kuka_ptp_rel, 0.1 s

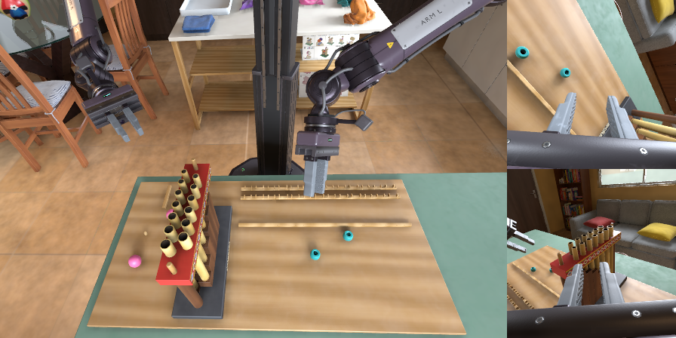R joints 48 64 -89 100 12 24 -121, 529 -114 288, 50 85 -17, 86 -50 0, 20. L joints 31 71 -73 119 -6 -56 -22, 472 282 189, 66 15 -74, 73 -36 58, 38. Torso joints 909. Base. Camera 831 310 662, -59 -28 -76, -37 93 -5

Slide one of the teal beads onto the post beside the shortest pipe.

L: PTP_REL {A1 0.56, A2 0.80, A3 -1.90, A4 -2.43, A5 0.24, A6 2.51, A7 -8.57}
